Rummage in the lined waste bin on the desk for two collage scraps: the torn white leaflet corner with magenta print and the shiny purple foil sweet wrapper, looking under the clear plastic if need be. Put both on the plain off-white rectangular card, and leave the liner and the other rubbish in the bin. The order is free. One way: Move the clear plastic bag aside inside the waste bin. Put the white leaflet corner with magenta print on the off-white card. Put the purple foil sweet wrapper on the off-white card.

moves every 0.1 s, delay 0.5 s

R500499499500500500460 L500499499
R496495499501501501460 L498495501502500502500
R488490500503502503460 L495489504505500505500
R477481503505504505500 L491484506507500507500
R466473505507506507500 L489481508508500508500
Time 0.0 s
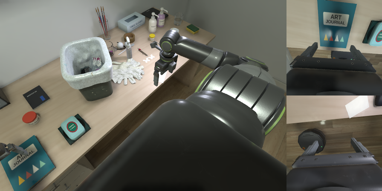C557 R526646368500600500569500573110e588594329 L373655267500600500569500572110e416627214

R459467506509507508460 L490481509508500508500
R455464507510508510460 L491483508507500508500
R452464508510508511460 L494488504505500505500
R450466509509508512472 L498494501
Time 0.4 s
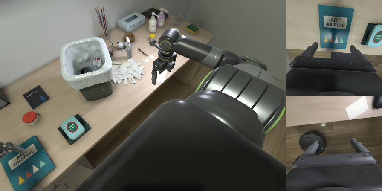C557 R522643368497600503570500571106e588594330 L371652268495600505569500572110e416627214

R449470510508508512500 L499498499501500501500
R448475511507508511500 L500500499
R448481512505507508500
R448487513503506505500
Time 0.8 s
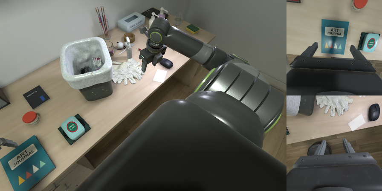C557 R504628372485597518578501563048e579597335 L367645272483597516569500572110e416627214

R449494513500506502500
R450500513498505498500
R451503514496504495500
R452505514495504494500
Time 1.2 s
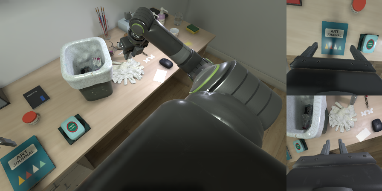C557 R481616377472591531584508553028e557605340 L367644273482597517569500572110e416627213

R452506513494504494500
R453506513492504493500
R457505512492504493500
R464504510493503493500
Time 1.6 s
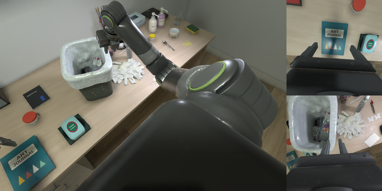C557 R459615384474591532589509546028e526611339 L367644273482597517569500572110e416627213

R470504509493502494500
R476503508494502496500
R482502506496502497500
R491501503
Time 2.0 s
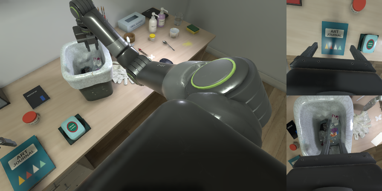C557 R437617390486597522592504539028e499601338 L367644273482597517569500572110e417627213

R499500500500501500500
hold
L501499499
hold
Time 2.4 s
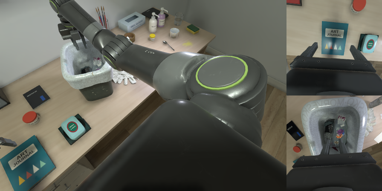C557 R424619394495599512593500536028e482582339 L367644272482597517569500572110e417627213

hold
R503499498
R504498497 L501499498
R504498497
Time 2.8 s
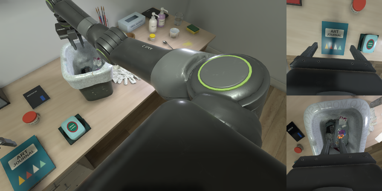C557 R422619395496599512594499535028e478575339 L367644272482597517569500572110e417627213

hold
hold
hold
R502503498e498499500 L501503500e497502502
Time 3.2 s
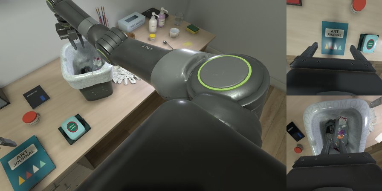C557 R422620395496599512594500535028e478576339 L367644272482597517569500572110e417627213

R502509498e498506500 L501509500e497508502
R502516498e498512500 L501516499e498515502
R501522498e497515500 L500522499e499519501
R501525498e497517500 L500525499e500520501
R502522498e498516500 L501522499e499519502
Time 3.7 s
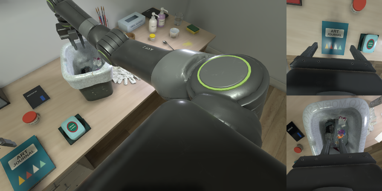C557 R422619394496599512594500535028e479577339 L367644272482597517569500572110e417627213

R502518498e498515500 L502519499e498518502
R502518498e498515500 L501519499e498519502
R502519498e498515500 L501520499e498519502
R502519499e498515500 L501520499e498519502
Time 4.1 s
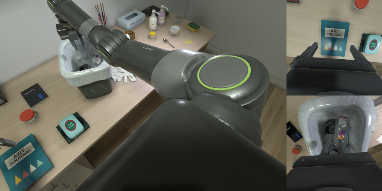C557 R422620394496599512594500535028e479577339 L367645272482597517569500572110e417627213

R502519499e498515500 L501519500e497519502
R502519498e498515500 L501519500e497519502
R501518498e497515500 L501518499e497518502
R501514498e497514501 L501514499e496518502
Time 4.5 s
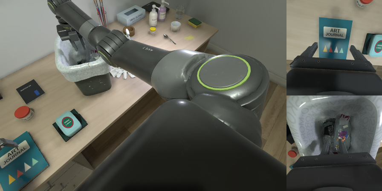C557 R422621394496599512594500535028e479577339 L367646272482597517569500572110e417627213

R502507498e498507501 L500507499e495511503
L500501499500500500500
hold
L501500499
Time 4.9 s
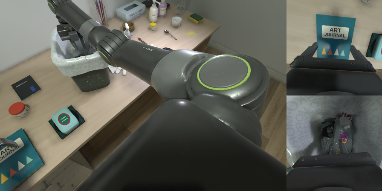C557 R423621394496599512594500535028e479577339 L367646272482597517569500572110e417627213

R501500498
hold
R501503499
R501509500500500501500
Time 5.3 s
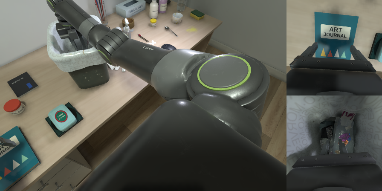C557 R423619394496599512594500535028e479577339 L367644272482597517569500572110e416627213

R501514500499500501500
R501516500499500501500
R500515499
R501513498
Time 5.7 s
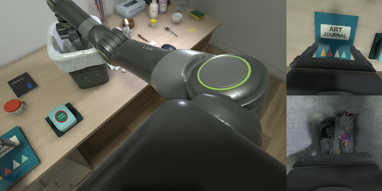C557 R422619394496599512594500535028e479577339 L367644272482597517569500572110e416627213

R502511498
R502510498
R502507498500500500472
R502502498
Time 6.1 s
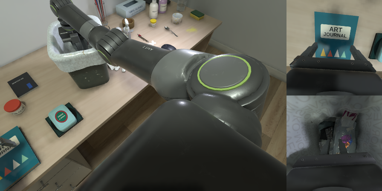C557 R422625395495599511594501535028e478576339 L367644272482597517569500572110e416627213

R502500497
R502499497
hold
hold
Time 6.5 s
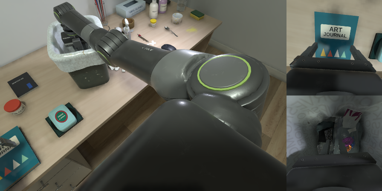C557 R422631395495599510594501535028e478577338 L367644272482597517569500572110e416627213

R503497495499500500500
R503494490497500500500
R503491486495500499500
R503490485494500499500
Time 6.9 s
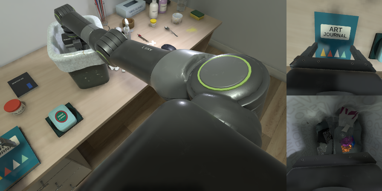C557 R422632395495599510594501535005e478576338 L367644272482597517569500572110e416627213

R501488485495500499500
R498484486496500500500
R494482487496500502500
R491481489496500505500
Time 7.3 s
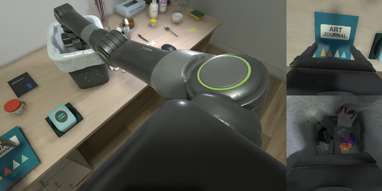C557 R422631394495600508594502535001e478577338 L367644272482597517569500572110e417627213

R488484491495501510500
R486490494492502516500
R487498496492502518500
R489503498493502517500
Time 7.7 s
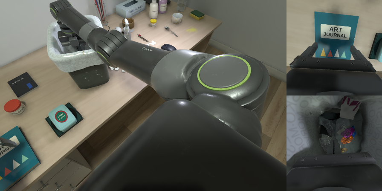C557 R421626388496600501594503535001e478577338 L367644272482597517569500572110e416627213

R492508499495501513500
R498512501
R501511500499500502518
R502505499
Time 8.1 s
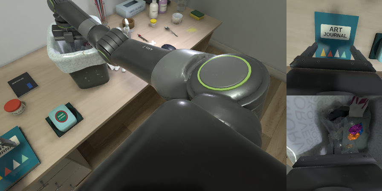C557 R415620385482598493592520533001e479576340 L367644272483597517569500572110e417627213

hold
hold
hold
hold
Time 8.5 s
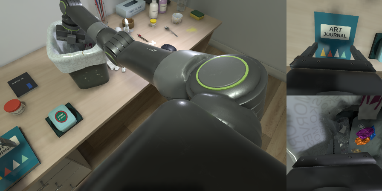C557 R411623385464592486588539529001e483580341 L367644272482597517569500572110e416627213

R501493499
R502484500
R506477506503501499528
R510475513506502496500
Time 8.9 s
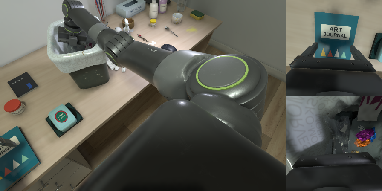C557 R412625386463592485587539529015e483580341 L367644272482597517569500572110e416627213

R514483520510503493500
R517498525515504490500
R519510527518505488500
R519513527519506488500
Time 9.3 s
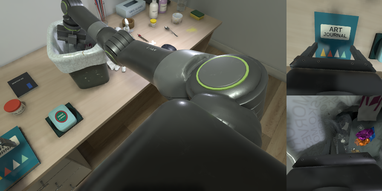C557 R412622386463592485587539529019e483579342 L367644272482597517569500572110e417627213

R519512525517505489500
R516509522515504490500
R511506515511503493500
R506502505505502497500
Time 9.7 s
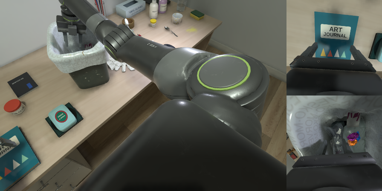C557 R417616395473596501592526530047e483576343 L367644272482597517569500572110e416627213

hold
hold
hold
hold
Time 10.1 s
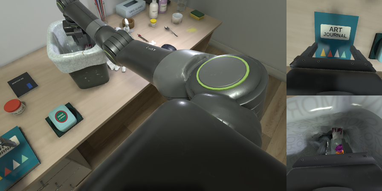C557 R424622407490596527596502526047e482579341 L367644272482597517569500572110e416627213

hold
R500499498
hold
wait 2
R503505497499498500508
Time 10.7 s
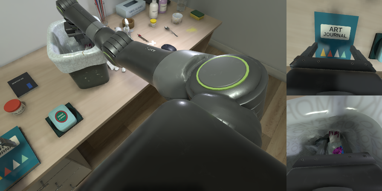C557 R426622409493595532597499524047e482579340 L367644272482597517569500572110e416627213

R505512497498496500500
R506515497497495500500
R505513497497495500500
R503507497498497500500
hold
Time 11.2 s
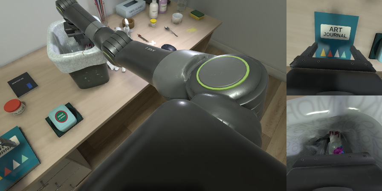C557 R425622409493595532597499524047e482579340 L367644272482597517569500572110e416627213

hold
R502498498
hold
hold
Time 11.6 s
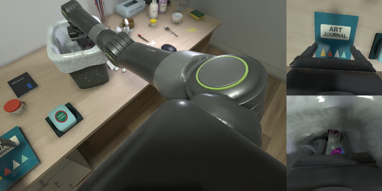C557 R426629408492596527595500531055e483581341 L367644272482597517569500572110e416627213

hold
R501502498500500500496
R501505498
R500506497499500500500
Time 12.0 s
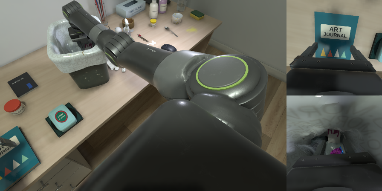C557 R427629408491596526595500532055e483580341 L367644272482597517569500572110e416627213

R501506497
R501503498
hold
hold
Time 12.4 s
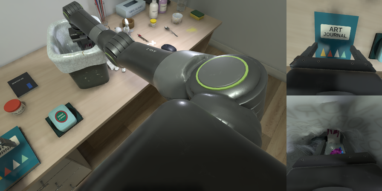C557 R427630408491596526595500532055e483580341 L367644272482597517569500572110e416627213

R502499497500500500490
R502499497500500500490
R502498498500500500490
R502498498500500500490
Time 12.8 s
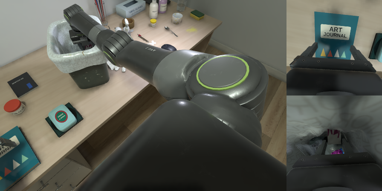C557 R426633408492596525595500532051e482579341 L367644272482597517569500572110e416627213

R502498498500500501490
hold
R503499498500500500490
R503499497500500500490
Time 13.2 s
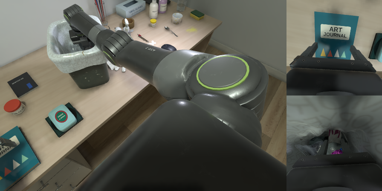C557 R426633408492596525595500532042e482579341 L367644272482597517569500572110e416627213

R502498497500500500490
R502499498500500500490
R501499498501500500493
R502499497500500500494
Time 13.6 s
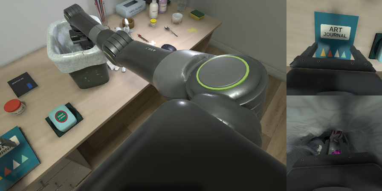C557 R426633408491596525595501532025e482579341 L367644272482597517569500572110e416627213

hold
R502499498500500500495
hold
hold
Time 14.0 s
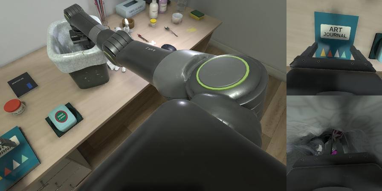C557 R426633408491596525595500532007e482579341 L367644272482597517569500572110e416627213

R502498497
R503493495
R504488492499501500500
R505485489497501499500
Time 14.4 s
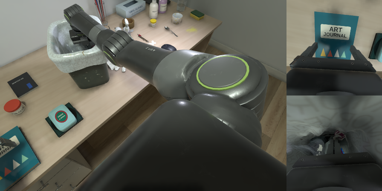C557 R426633408491596525595500532001e482579341 L367644272482597517569500572110e416627213

R506484486495501498500
R507485484493502497500
R507487485492503497500
R504492490494502499500
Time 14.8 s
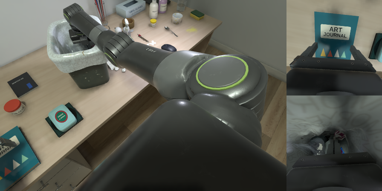C557 R427631407491596525595500532001e483580341 L367644272483597517569500572110e417627213

hold
hold
hold
hold
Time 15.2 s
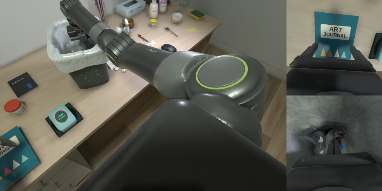C557 R429625402495598517596500529001e484581341 L367644272482597517569500572110e416627213

R501488498501501500500
R500475498501502501500
R499462499502504502500
R500454500503505502500
R501447501506504503500
